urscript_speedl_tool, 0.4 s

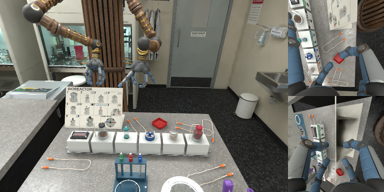R -357 519 1175, -1 86 -50, 72 36 60, 70, tips 0 -45 179, 45 0 179, 0 45 179, -45 0 179. L -34 492 1071, -13 99 -7, -62 -3 78, 34, tips 0 27 163, 146 0 158, 0 -27 163, -146 0 157. Base. Camera 812, 1 47 88, 100 -2 0

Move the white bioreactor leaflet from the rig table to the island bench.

speedl(in_tool([0.001, -0.001, 0.013, 0.00, 0.00, 0.00]), a=5) # right
rq_move(165) # right
set_thumb([0.000, 0.003, 0.000]) # right
set_index([-0.004, 0.000, 0.001]) # right
set_middle([0.000, -0.004, 0.001]) # right
set_ring([0.004, 0.000, 0.001]) # right
speedl(in_tool([0.000, 0.000, 0.000, 0.00, 0.00, 0.00]), a=5) # left
rq_move(210) # left
set_thumb([0.000, 0.000, 0.000]) # left
set_index([0.000, 0.000, 0.000]) # left
set_middle([0.000, 0.000, 0.000]) # left
set_ring([0.000, 0.000, 0.000]) # left
set_base([0.000, 0.000, 0.000])
